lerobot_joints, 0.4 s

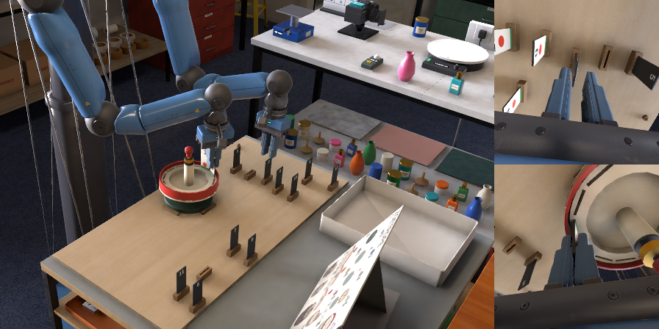R joints -38 14 97 6 -113 -110, 401 64 129, -10 5 -99, -49 -87 0, 6. L joints 5 10 102 6 -112 88, 485 229 122, 0 -10 -100, -100 -1 0, 18. Torso joints 830. Base. Camera 1314 -1081 1066, -48 69 -54, 80 60 6
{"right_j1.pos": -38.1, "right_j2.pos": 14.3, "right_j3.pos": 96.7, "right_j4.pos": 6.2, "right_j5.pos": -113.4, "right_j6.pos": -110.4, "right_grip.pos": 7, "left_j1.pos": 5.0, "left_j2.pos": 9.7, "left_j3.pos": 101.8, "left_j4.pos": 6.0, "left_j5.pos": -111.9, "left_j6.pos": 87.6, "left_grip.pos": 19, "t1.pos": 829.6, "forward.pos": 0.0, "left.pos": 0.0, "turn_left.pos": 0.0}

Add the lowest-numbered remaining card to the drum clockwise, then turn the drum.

{"right_j1.pos": -38.4, "right_j2.pos": 14.3, "right_j3.pos": 96.7, "right_j4.pos": 5.7, "right_j5.pos": -113.3, "right_j6.pos": -110.3, "right_grip.pos": 23, "left_j1.pos": 5.1, "left_j2.pos": 8.6, "left_j3.pos": 94.8, "left_j4.pos": 5.7, "left_j5.pos": -103.9, "left_j6.pos": 86.7, "left_grip.pos": 19, "t1.pos": 829.6, "forward.pos": 0.2, "left.pos": 0.1, "turn_left.pos": 0.0}
